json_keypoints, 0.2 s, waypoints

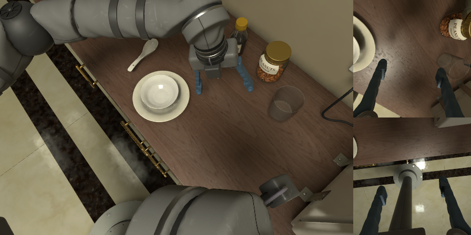R 390 -144 289, 0 0 -100, 0 -100 0, 124. L 673 64 122, 15 -18 -97, 65 -73 24, 117. Camera 406 -124 705, 19 33 -92, 74 -67 -9
{"right": {"points": [390.5, -143.5, 408.6, 390.5, -71.5, 288.6, 390.2, -215.5, 288.6]}, "left": {"points": [654.2, 85.1, 238.5, 717.0, 13.9, 138.1, 628.4, 113.3, 105.7]}}

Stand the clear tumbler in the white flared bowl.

{"right": {"points": [390.3, -143.8, 408.6, 390.4, -71.6, 288.7, 390.1, -215.6, 288.5]}, "left": {"points": [672.9, 18.5, 248.8, 738.5, -49.6, 148.0, 679.5, 71.1, 121.2]}}
